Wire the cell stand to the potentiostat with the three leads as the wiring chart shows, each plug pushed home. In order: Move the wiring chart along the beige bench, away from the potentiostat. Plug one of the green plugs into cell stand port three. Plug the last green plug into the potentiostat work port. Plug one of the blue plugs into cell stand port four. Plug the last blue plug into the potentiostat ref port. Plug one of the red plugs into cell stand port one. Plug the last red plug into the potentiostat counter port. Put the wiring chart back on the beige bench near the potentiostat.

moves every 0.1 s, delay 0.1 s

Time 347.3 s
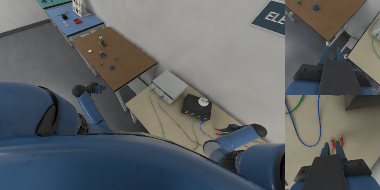C561 R664707280483598506533500594024e599642251 L421663361519575563596500471024e451653263

R506507497
R502501500500499499500
hold
hold
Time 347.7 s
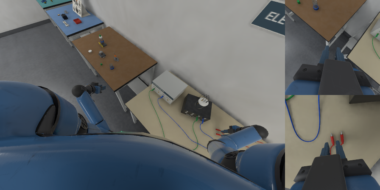C561 R666709279483598506530500596024e601641251 L422663360519575563596500471024e451653263

R500504500
R500509500
R500515500
R500518499499499500500
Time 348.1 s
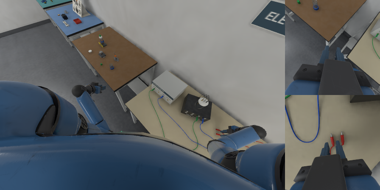C561 R666712279483598506530500595024e601641251 L422663361519575563596500471024e451653263

R500517499
R500514500
R500510500
R500506500
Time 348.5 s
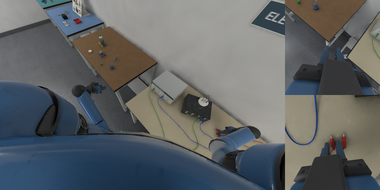C561 R666720279483598505529501596024e603640252 L421663360519575563596500471024e451653263

hold
hold
R500500500500500500476
hold
hold
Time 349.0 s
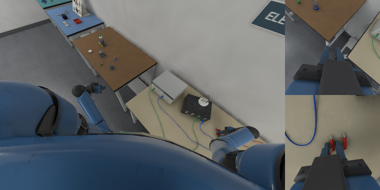C561 R666720279483598505529500596024e603640252 L422663361519575563596500471024e451653263

hold
hold
hold
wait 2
R500495500
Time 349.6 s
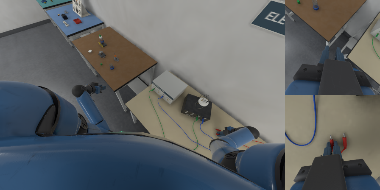C561 R666720279483598505529500596010e603640252 L422663360519575563596500471024e451653263

R498490500500501500500
R488482501500505500500
R476477502500512500500
R459485503500520500500
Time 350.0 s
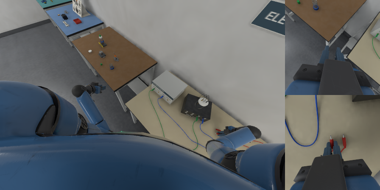C561 R662715279484599506535500594010e599642251 L421663360519575563596500472024e450653263

R445495504500527499500
R439498505499530499500
R438497506498530500500
R440498510498531500500
